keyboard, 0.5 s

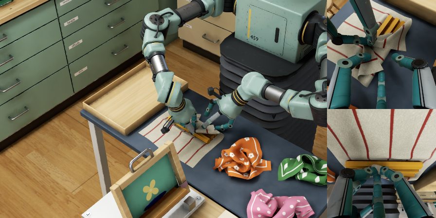R 34 1286 1363, 28 91 31, -33 -21 92, 9, tips 0 -18 140, 3 -7 146, -6 -10 146. L 106 1288 1373, -60 79 12, -22 -31 92, 54, tips 0 35 147, 30 -18 146, -30 -17 147. Base. Camera 1324, -3 66 75, 100 5 0

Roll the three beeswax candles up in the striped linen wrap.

R> z34 L> a5 w1 x1 thumb 0 -1 0 middle 1 1 0
